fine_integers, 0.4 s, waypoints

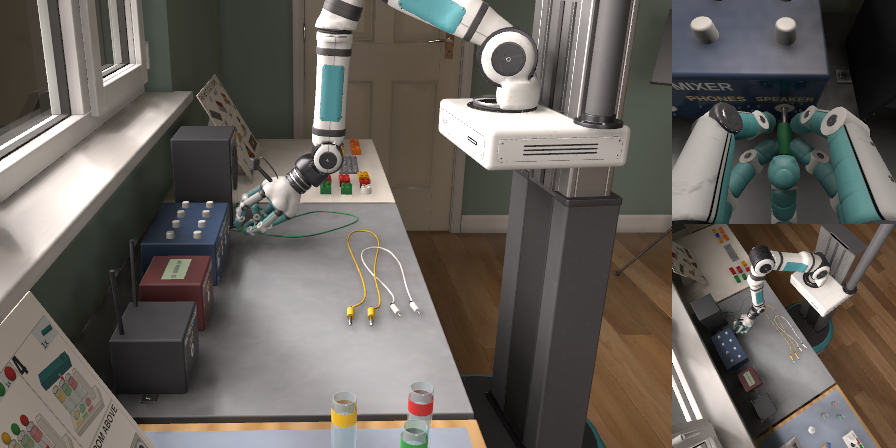R 603 -130 787, 74 -8 -67, -60 -53 -60, 24, tips 0 -26 147, 23 -8 147, 7 11 145, 12 -17 93, -12 -4 145. Base. Camera 625 1409 1357, -14 -93 -35, -99 14 1
60261,-12952,78736,-22605,12941,-10579,2409,0,-2643,14667,2298,-752,14671,745,1058,14495,1215,-1683,9301,-1205,-363,14497,0,0,0

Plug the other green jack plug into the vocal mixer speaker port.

60962,-13055,78877,-22579,12919,-10628,879,0,-2636,14666,2293,-746,14675,-117,104,13731,1207,-1676,9302,-36,168,13734,3,-1,1
